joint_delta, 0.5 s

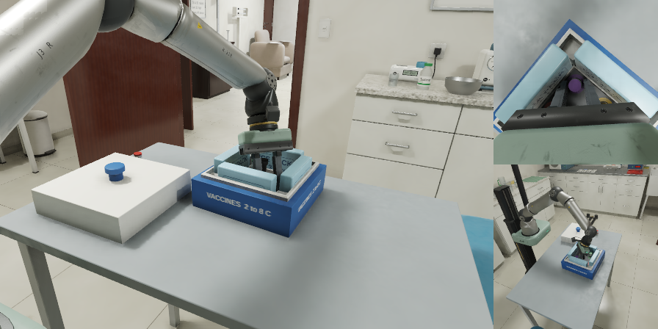R joints -9 54 -32 76 4 71 123, 587 -168 857, -33 -29 -90, -65 76 0, 31. Torso joints 467. Camera -23 -378 1190, 84 37 -40, 41 -91 3

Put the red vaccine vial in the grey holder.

R491462503521469484437500
